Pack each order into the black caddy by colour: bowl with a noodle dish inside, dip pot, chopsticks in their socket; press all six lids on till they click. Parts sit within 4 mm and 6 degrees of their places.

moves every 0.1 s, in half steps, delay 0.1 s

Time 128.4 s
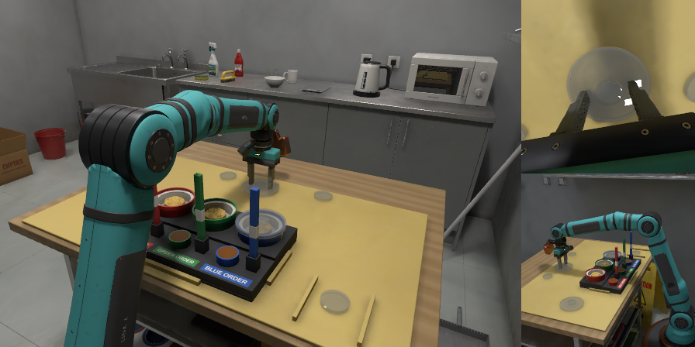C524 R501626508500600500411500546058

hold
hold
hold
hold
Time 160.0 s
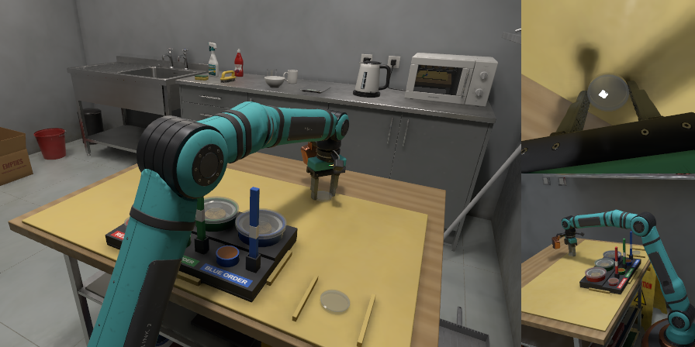C524 R550628495500600500408500460057

hold
hold
R497476497
R491456492
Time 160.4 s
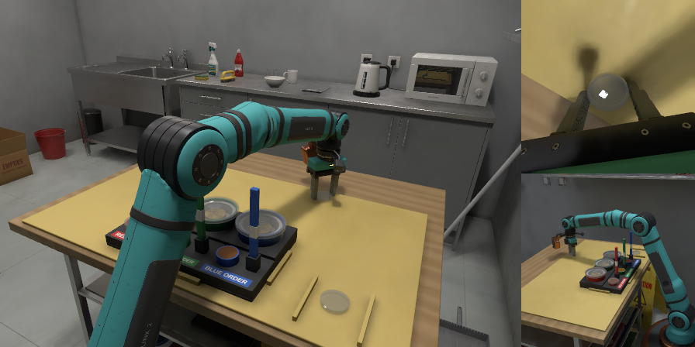C524 R550628495500600500408500460057

R474436469
R455430443
R434434416
R422440398
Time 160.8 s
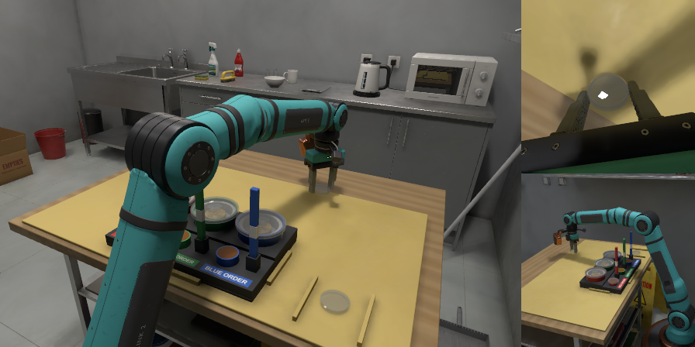C524 R546619490500600500408500460057

R415448391
R414452388
R412456387
R412456387
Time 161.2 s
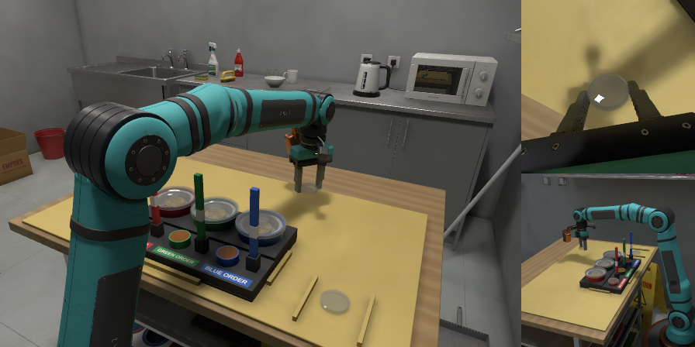C524 R532611473500600500408500460057

R413456385
R413456385
R413456385
R412456387
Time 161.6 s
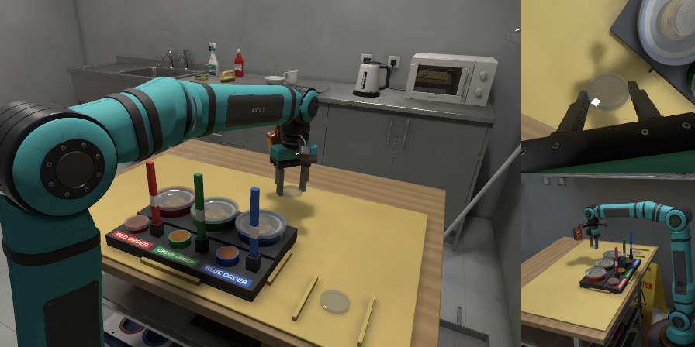C524 R518604454500600500408500460057

R412456387
R413456385
R414456386
R413456385
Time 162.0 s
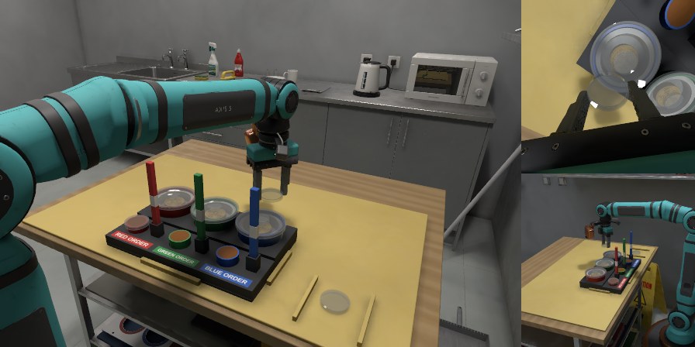C524 R504597436500600500408500460057

R413460385
R412464387
R419476395
R430492406
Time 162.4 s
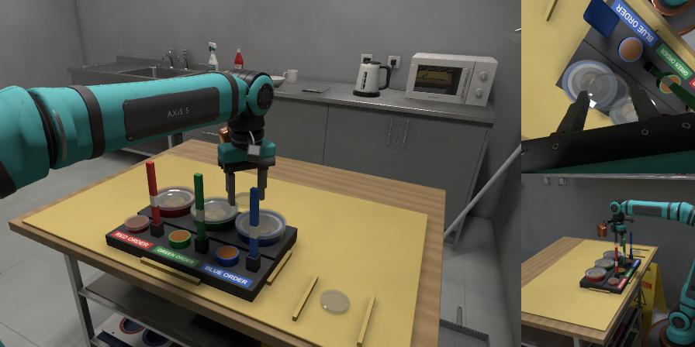C524 R490591417500600500408500460057

R451522433
R471550461
R488584484
R496606494
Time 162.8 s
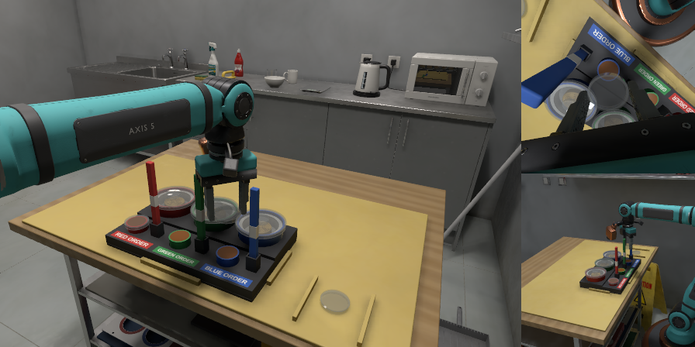C524 R482595407500600500408500460057

R499604497
R499584497
R498548499
R499522497
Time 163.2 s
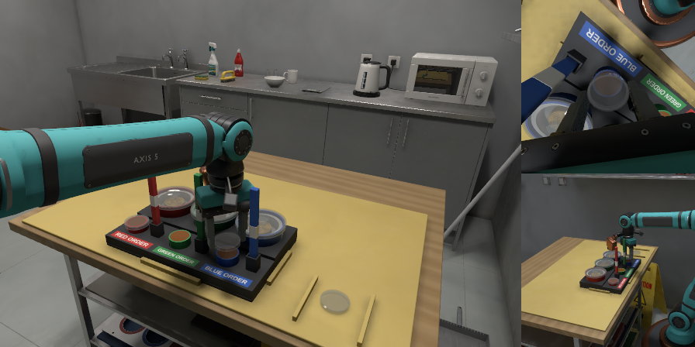C524 R482611407500600500408500460057

hold
hold
hold
hold
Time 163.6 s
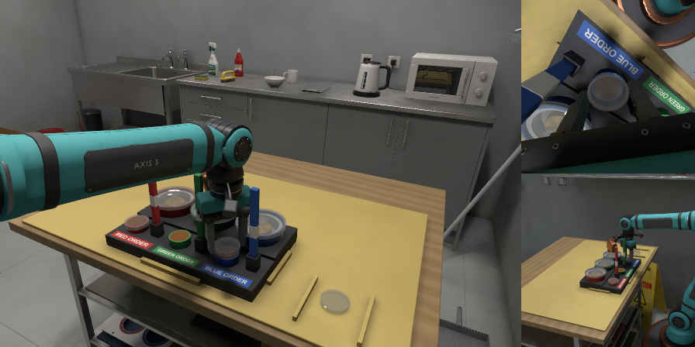C524 R482613406500600500408500460057

hold
hold
R501498498
hold
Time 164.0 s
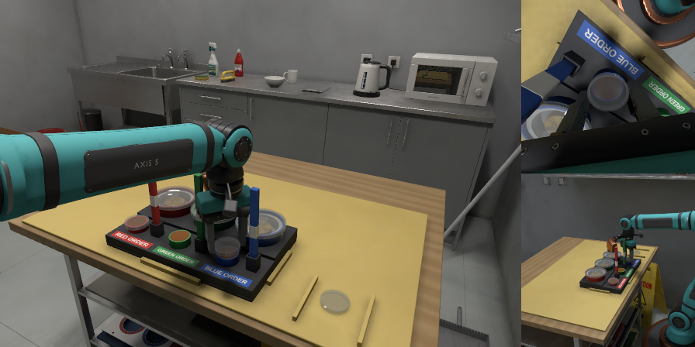C524 R482613406500600500408500460057

hold
R501508498
R501518498
R501524498
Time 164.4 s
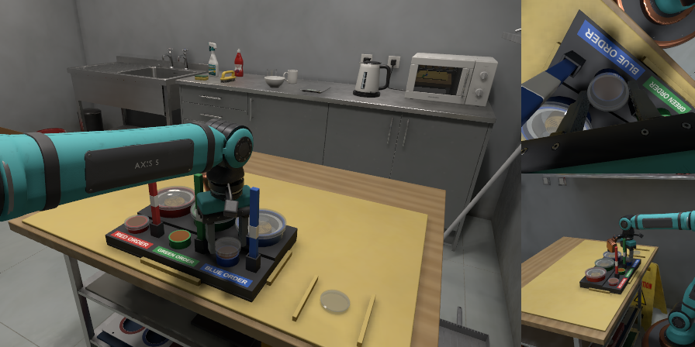C524 R482613406500600500408500460057

R499524497
hold
R499506497500500500510
hold
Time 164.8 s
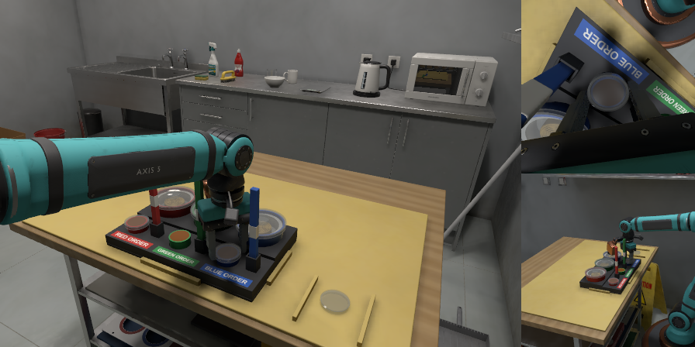C524 R482617406500600500408500460059

hold
hold
R499496497
R498484499
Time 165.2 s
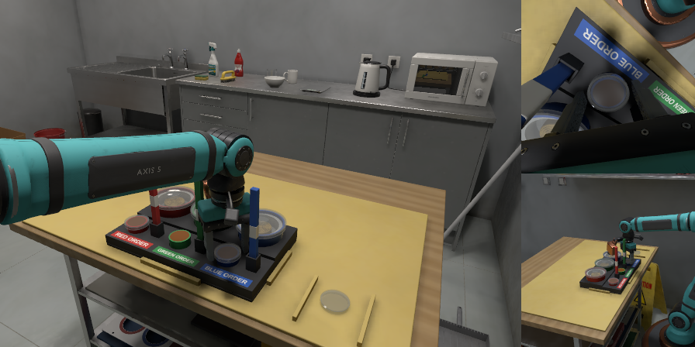C524 R482617406500600500408500460067

R498470499
R498470499
hold
hold
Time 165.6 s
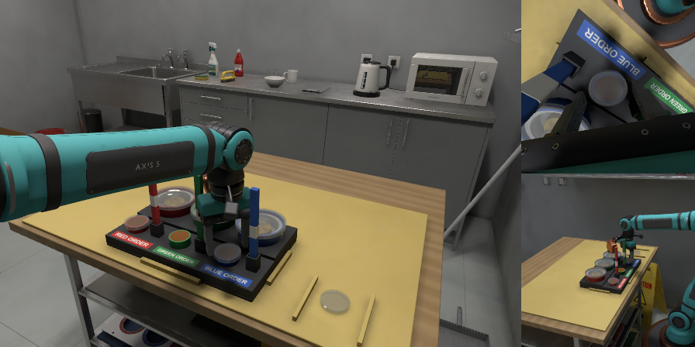C524 R482614407500600500408500460067

hold
R499498497500500500471
hold
hold
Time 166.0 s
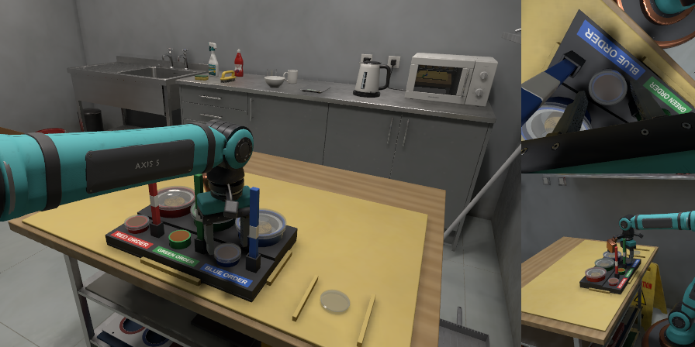C524 R482613406500600500408500460053

hold
R501500498
R501510498
R501520498
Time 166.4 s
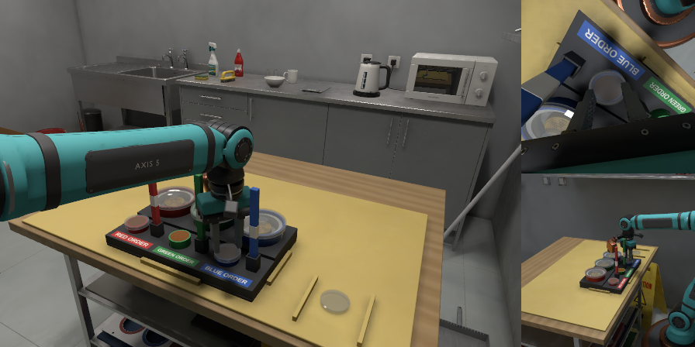C524 R482613406500600500408500460038

R498530499
R498532499
R498530499
R498526499
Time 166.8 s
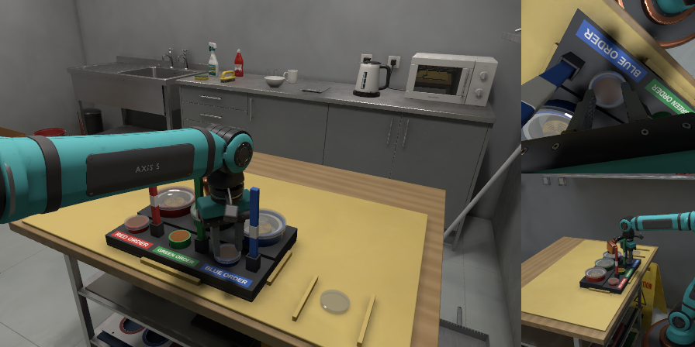C524 R482615406500600500408500460038

R498512499
R498498499500500500529
R498482499
R498470499
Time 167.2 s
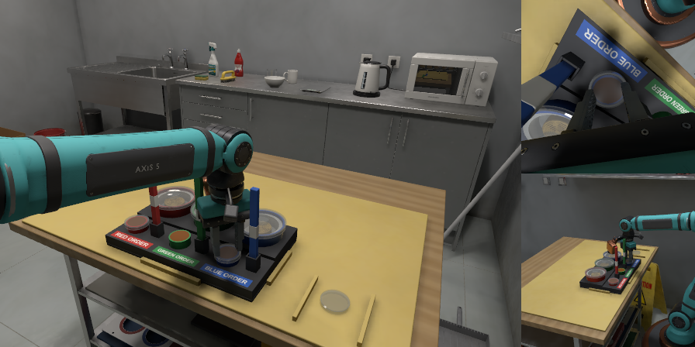C524 R482615406500600500408500460050

R501468498
hold
hold
hold
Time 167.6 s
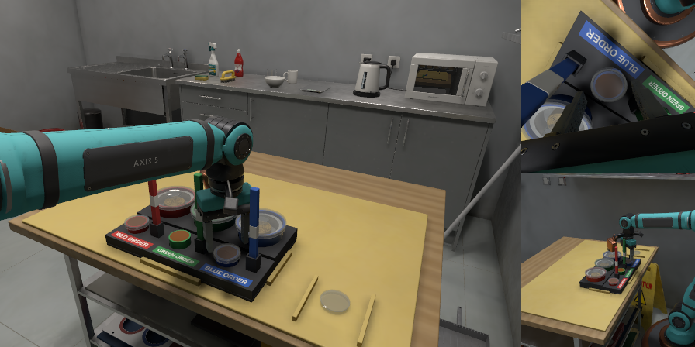C524 R482611406500600500408500460067

hold
hold
hold
R499476497
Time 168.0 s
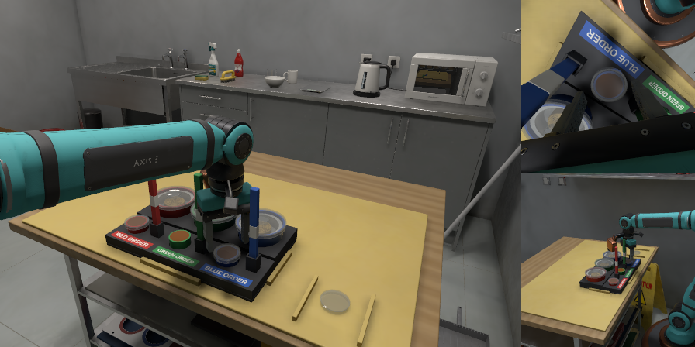C524 R482611406500600500408500460067

R499452497
R498416499
R498394499
R505386502
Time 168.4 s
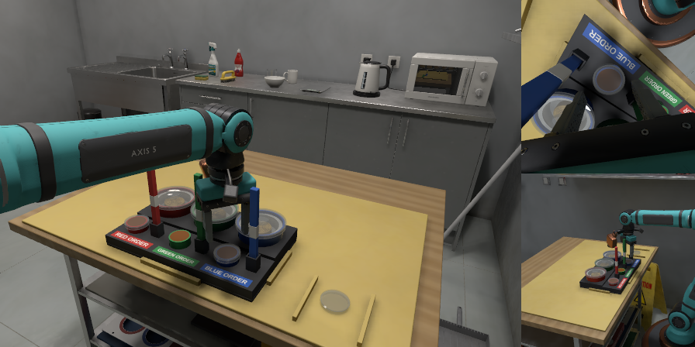C524 R482603406500600500408501460067

R519394506
R547426516
R579460530
R603498539
